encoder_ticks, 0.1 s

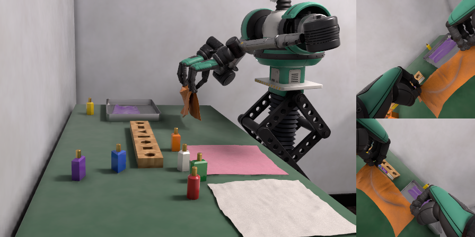R joints 28 25 -44 130 5 -89 41, 438 -31 157, 20 4 -98, 96 21 20, 0, tips 19 45 121, 22 51 126, 7 47 125, -12 47 121, -28 49 109. L joints 86 72 -98 137 29 -57 71, 447 161 161, 22 -4 -97, -95 22 -22, 0, tips 21 -45 121, 22 -55 125, 5 -38 120, -13 -47 122, -28 -49 109. Torso joints 288. Base. Camera 767 1430 370, -20 -95 -24, -98 19 5
2367,2331,1544,3529,2103,1037,2516,0,19,45,121,22,51,126,7,47,125,-12,47,121,-28,49,109,3026,2862,933,3601,2373,1398,2861,0,21,-45,121,22,-55,125,5,-38,120,-13,-47,122,-28,-49,109,288,0,0,2048

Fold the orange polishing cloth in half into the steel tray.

2358,2373,1568,3540,2129,1061,2512,0,20,70,106,18,26,113,5,38,119,-12,47,121,-28,49,109,3021,2813,937,3589,2359,1368,2888,0,20,-69,107,19,-34,115,5,-37,120,-13,-47,122,-28,-49,109,289,0,0,2048
